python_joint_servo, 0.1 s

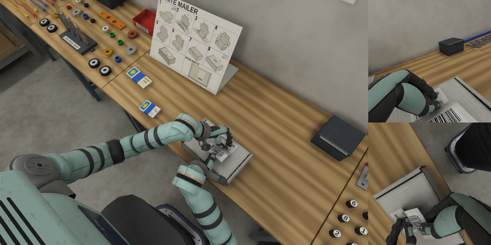R joints 32 10 -45 121 47 -130 -83, 439 -17 953, 95 13 -27, -27 2 -96, 0, tips 13 33 104, 18 41 105, 4 41 105. L joints 37 13 -29 101 50 -84 75, 501 -29 932, -6 -53 -85, -99 13 -1, 3, tips 13 -31 104, 17 -48 106, 4 -47 104. Torso joints 283. Base. Camera 213 -143 1678, 32 35 -88, 63 -77 -8
right.servo_j([0.561, 0.171, -0.781, 2.104, 0.823, -2.264, -1.443])
right.gripper.move(0.000)
right.move_thumb(0.013, 0.033, 0.104)
right.move_index(0.018, 0.041, 0.105)
right.move_middle(0.004, 0.041, 0.105)
left.servo_j([0.638, 0.223, -0.509, 1.764, 0.881, -1.466, 1.305])
left.gripper.move(0.003)
left.move_thumb(0.013, -0.031, 0.104)
left.move_index(0.017, -0.048, 0.106)
left.move_middle(0.004, -0.047, 0.104)
torso.move(0.283)
base.move(0.000, 0.000, 0.000)

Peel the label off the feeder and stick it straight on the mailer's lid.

right.servo_j([0.563, 0.171, -0.779, 2.103, 0.824, -2.264, -1.444])
right.move_thumb(0.014, 0.046, 0.099)
right.move_index(0.017, 0.032, 0.102)
right.move_middle(0.004, 0.037, 0.103)
left.servo_j([0.634, 0.222, -0.513, 1.755, 0.877, -1.458, 1.300])
left.gripper.move(0.004)
left.move_thumb(0.013, -0.031, 0.105)
left.move_middle(0.003, -0.047, 0.105)
